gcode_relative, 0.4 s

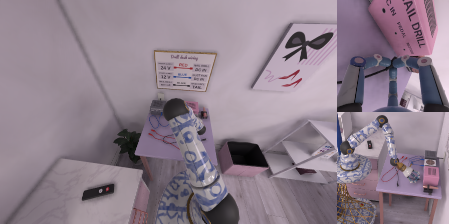R 629 -24 32, 79 -7 -61, 23 -89 40, 8, tips 0 -13 133, 8 4 131, -12 7 133. Base. Head 4 46. Camera 21 156 743, 70 4 -72, 6 -100 0

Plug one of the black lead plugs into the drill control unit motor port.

G91 G1 X7.1 Y0.3 Z4.0 A-0.5 B-0.5 C0.0 S0.0
M100 (index) -1.1 0.2 -1.8
